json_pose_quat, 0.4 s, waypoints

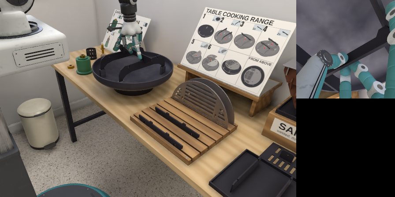R 581 170 176, 7 0 -100, 100 3 7, 2, tips 0 -7 146, 90 -29 145, 6 8 148, -6 8 148, -100 -33 140. Base. Camera -51 -716 568, 54 65 -53, 77 -63 1
{"arm": {"position": [0.581, 0.170, 0.176], "rotation": [0.025, 0.697, 0.717, 0.024], "gripper": 0.002, "thumb": [0.000, -0.007, 0.146], "index": [0.090, -0.029, 0.145], "middle": [0.006, 0.008, 0.148], "ring": [-0.006, 0.008, 0.148], "little": [-0.100, -0.033, 0.140]}, "base": [0.000, 0.000, 0.000]}

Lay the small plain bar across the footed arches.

{"arm": {"position": [0.581, 0.170, 0.168], "rotation": [0.025, 0.698, 0.716, 0.024], "gripper": 0.009, "thumb": [0.000, 0.013, 0.131], "middle": [-0.008, -0.010, 0.134], "ring": [0.006, -0.010, 0.134], "little": [-0.099, -0.032, 0.141]}}
